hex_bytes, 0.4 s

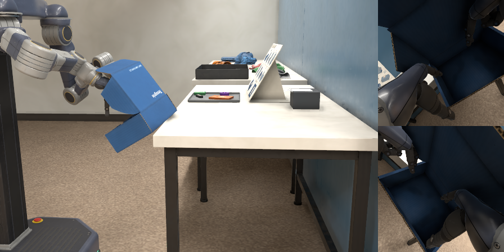R -247 259 1501, 25 97 2, 97 -25 8, 96, tips 15 -13 123, 24 106 124, 6 107 126, -10 40 66, -21 39 60. L -214 264 1671, 27 96 -12, -88 29 38, 94, tips 15 9 124, 23 -99 126, 6 -103 125, -10 -40 66, -21 -39 60. Base. Camera 1090, 0 21 98, 100 1 0

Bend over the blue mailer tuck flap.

8008008008008008000008008008008008008008008008008008008008008008008D384D8809257FD8721BE8007F97FB7FB814805800843809800800800800800800800800800
